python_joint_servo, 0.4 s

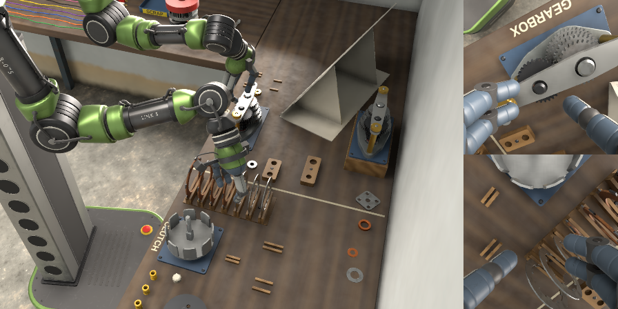R joints -8 5 99 -35 -85 -120, 532 -219 980, 0 0 -100, -58 81 0, 42, tips 0 -30 146, 12 29 146, -12 29 146. L joints -18 6 99 -35 -85 -120, 527 141 980, 0 0 -100, 71 71 0, 39, tips 0 29 146, 12 -27 146, -12 -27 146. Torso joints 783. Base. Camera 609 -948 1863, -7 69 -72, 100 9 -1
right.servo_j([-0.143, 0.092, 1.732, -0.608, -1.478, -2.099])
right.gripper.move(0.042)
right.move_thumb(0.000, -0.030, 0.146)
right.move_index(0.012, 0.029, 0.146)
right.move_middle(-0.012, 0.029, 0.146)
left.servo_j([-0.318, 0.098, 1.725, -0.614, -1.481, -2.089])
left.gripper.move(0.039)
left.move_thumb(0.000, 0.029, 0.146)
left.move_index(0.012, -0.027, 0.146)
left.move_middle(-0.012, -0.027, 0.146)
torso.move(0.783)
base.move(0.000, 0.000, 0.000)

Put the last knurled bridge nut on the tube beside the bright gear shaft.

right.move_middle(-0.012, 0.030, 0.146)
left.servo_j([-0.290, 0.102, 1.730, -0.613, -1.487, -2.096])
